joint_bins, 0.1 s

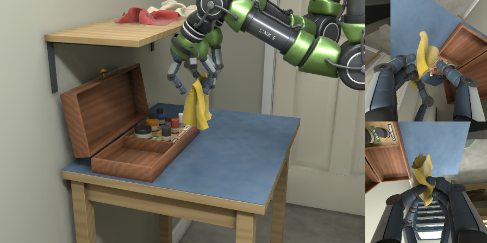R joints -52 9 109 -27 -87 -129, 409 139 262, 0 14 -99, -100 3 0, 0, tips 0 -6 142, 12 8 145, -12 7 145. L joints 6 -13 131 8 -82 -159, 416 192 256, -1 -34 -94, 95 29 -12, 42, tips 0 30 145, 12 -28 147, -12 -29 147. Torso joints 799. Base. Camera 92 1270 559, 30 -90 -33, -95 -31 0

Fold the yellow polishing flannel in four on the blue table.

128 128 128 128 128 128 1 128 128 128 128 128 128 128 128 128 128 128 128 128 128 128 68 128 126 128 128 130 128 128 130 128 128 128 128 128
